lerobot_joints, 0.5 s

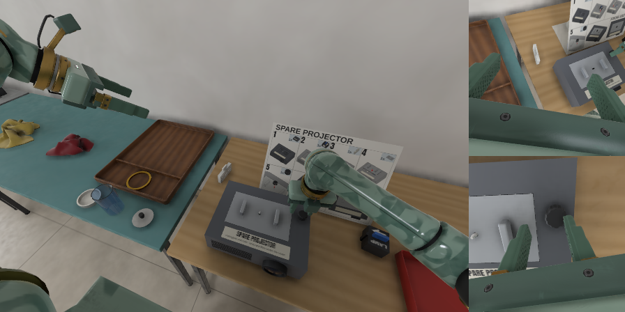R joints 60 18 -70 89 90 -114 -91, 474 -62 150, 8 1 -100, 20 -98 0, 42. L joints 7 67 33 124 123 -98 -154, 418 376 458, 63 -41 -65, -54 -84 1, 110. Torso joints 390. Base. Camera 126 28 670, 67 24 -70, 34 -94 0
{"right_j1.pos": 59.7, "right_j2.pos": 17.8, "right_j3.pos": -69.8, "right_j4.pos": 88.8, "right_j5.pos": 90.5, "right_j6.pos": -114.2, "right_j7.pos": -91.1, "right_grip.pos": 38, "left_j1.pos": 7.2, "left_j2.pos": 67.5, "left_j3.pos": 32.5, "left_j4.pos": 124.0, "left_j5.pos": 123.1, "left_j6.pos": -98.5, "left_j7.pos": -153.8, "left_grip.pos": 100, "t1.pos": 389.9, "forward.pos": 0.0, "left.pos": 0.0, "turn_left.pos": 0.0}

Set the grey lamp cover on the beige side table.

{"right_j1.pos": 56.0, "right_j2.pos": 15.1, "right_j3.pos": -74.4, "right_j4.pos": 101.1, "right_j5.pos": 71.2, "right_j6.pos": -114.6, "right_j7.pos": -71.1, "right_grip.pos": 41, "left_j1.pos": 7.2, "left_j2.pos": 67.5, "left_j3.pos": 32.5, "left_j4.pos": 124.0, "left_j5.pos": 123.1, "left_j6.pos": -98.5, "left_j7.pos": -153.8, "left_grip.pos": 100, "t1.pos": 389.9, "forward.pos": 0.0, "left.pos": 0.0, "turn_left.pos": 0.0}
